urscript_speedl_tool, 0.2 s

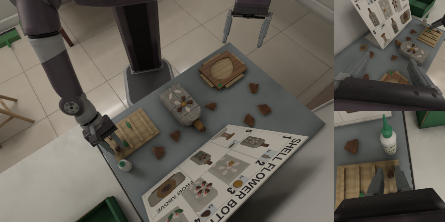R -194 637 128, 37 82 -43, -76 0 -65, 29. L 230 430 422, -18 60 -78, -92 16 35, 94. Base. Camera 675, -2 92 39, 100 2 0

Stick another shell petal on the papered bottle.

speedl(in_tool([-0.011, -0.001, 0.024, -0.04, 0.01, 0.09]), a=5) # right
rq_move(176) # right
speedl(in_tool([0.000, 0.000, 0.000, 0.00, 0.00, 0.00]), a=5) # left
rq_move(0) # left
set_base([0.000, 0.000, 0.00])
